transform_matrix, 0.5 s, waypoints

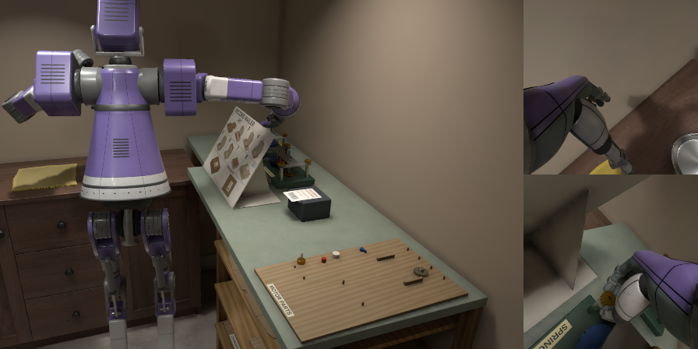R 277 -534 109, 0 0 -100, 86 51 0, 22, tips 15 28 124, 23 66 125, 7 65 125, -10 41 57. L 495 175 246, 0 0 -100, -100 0 0, 96, tips 15 12 123, 21 -106 124, 4 -106 125, -13 -107 122. Base. Camera -1440 -176 725, 90 -19 -39, -19 -98 4
right matrix: -0.514 0.858 -0.003 0.277 0.858 0.514 -0.004 -0.534 -0.002 -0.004 -1.000 0.109; gripper: 0.022; thumb: 0.015 0.028 0.124; index: 0.023 0.066 0.125; middle: 0.007 0.065 0.125; ring: -0.010 0.041 0.057
left matrix: 0.000 -1.000 0.000 0.495 -1.000 0.000 0.000 0.175 0.000 0.000 -1.000 0.246; gripper: 0.096; thumb: 0.015 0.012 0.123; index: 0.021 -0.106 0.124; middle: 0.004 -0.106 0.125; ring: -0.013 -0.107 0.122
base: 0.000 0.000 0.000

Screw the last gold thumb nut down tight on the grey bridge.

right matrix: -0.996 0.089 -0.001 0.278 0.089 0.996 -0.010 -0.534 0.000 -0.010 -1.000 0.108; gripper: 0.025; index: 0.024 0.067 0.125; middle: 0.007 0.067 0.125; ring: -0.010 0.041 0.058
left matrix: -0.001 -1.000 0.000 0.496 -1.000 0.001 0.000 0.175 0.000 0.000 -1.000 0.245
